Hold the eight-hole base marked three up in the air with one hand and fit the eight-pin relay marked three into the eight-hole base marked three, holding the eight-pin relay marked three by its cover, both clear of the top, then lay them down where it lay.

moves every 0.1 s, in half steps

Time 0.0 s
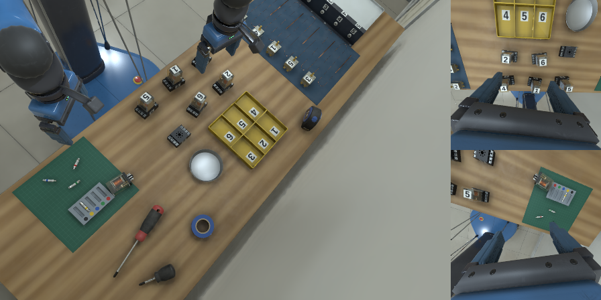C568 R453666319508600496478498402094e407633385 L532666370501600498423499436094e494627439

hold
R502500497500498500500 L498500496499488502500
R503502490501494498495 L496500491498468503495
R507502485501492498500 L493500484497450505500
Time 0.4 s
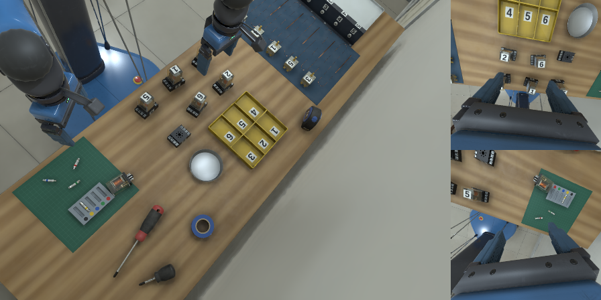C568 R453666318509600497481499402089e408633384 L531666369499600496434497425089e494627439

R509504482503490499496 L492500479496434507496
R509504477503488499500 L490502478495426509500
R511506474501486498495 L488502477496426511497
R513508471502484497500 L488502477496426511500
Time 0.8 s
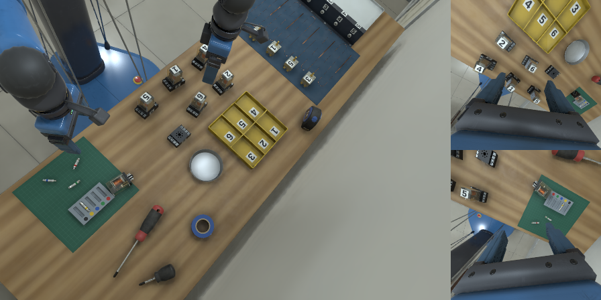C568 R456668313510600500491500400080e410632379 L529667363495600492485491402082e495626437

R513510471502482497494 L490504478498426511497
R514510469502480497500 L490504478499426513500
R514510469503480495495 L490504478499424513497
R514512469503482495500 L491506480499424513500
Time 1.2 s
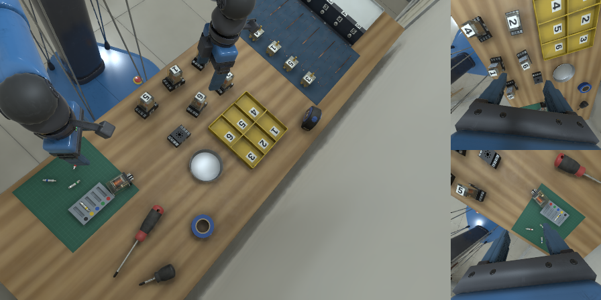C568 R459670306513599504506503400069e414631372 L527668358492599487542492410076e495625435

R514512469502482497495 L489506479500426516497
R513512471502482497500 L491508480501426517500
R512514472501482494494 L491508480503426518497
R511516474501480494500 L491508480503426518500
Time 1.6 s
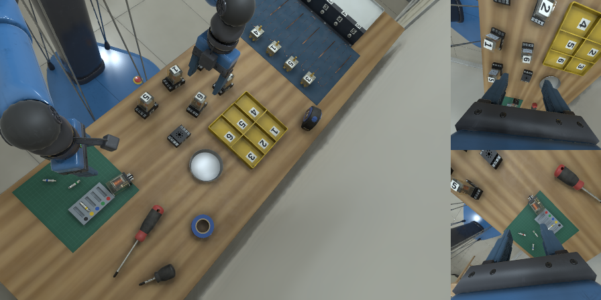C568 R462674299515599508521504402058e417629366 L525670354487598483585501447070e495625434

R511516474501480494495 L491508480503426518496
R512514477501482494500 L491508480505428519500
R512514477501482494500 L491510480504428521497
R511516478500482493500 L491510480505428522500
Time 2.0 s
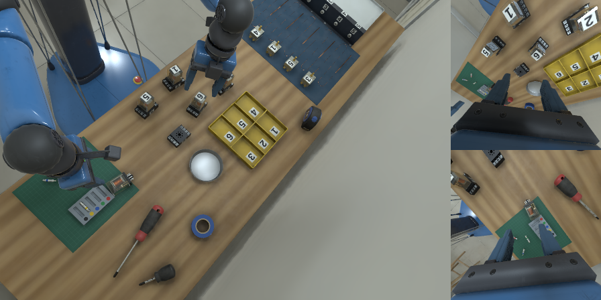C568 R464677294518598512535505406053e419627359 L523672349484596478599517500063e496624433

R511518478501482491500 L491512483507428523497
R509518482501482491500 L493512481507428523500
R508516484500484493497 L491514483507428523500
R506514487499486495500 L491514483509428524500
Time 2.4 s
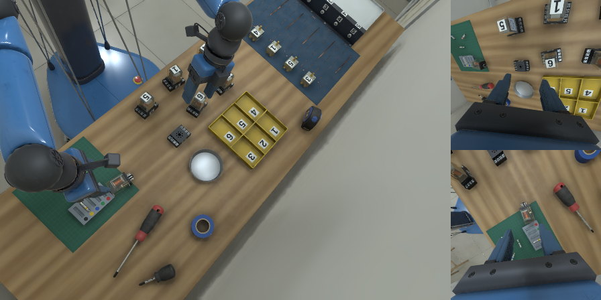C568 R466681290522596515547503412053e420625354 L521675345480594473579531552060e496624432

R504514489499486495500 L491514483510428527496
R504512493501488494500 L491514483510430527500
R503510495500492496500 L493514484511430525500
R502508497499494497500 L493516484511430525500
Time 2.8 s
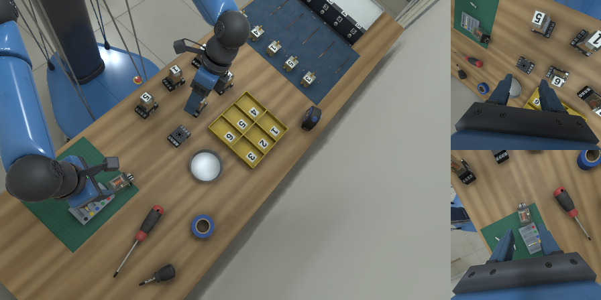C568 R467684288525595517554501416050e421624352 L519678342477592469533537587056e496623431

R501506498499494497500 L493516484511430528500
R500502500499496497500 L493516484512432531500
L494518487512432531500
R500500500 L494520487513432529500
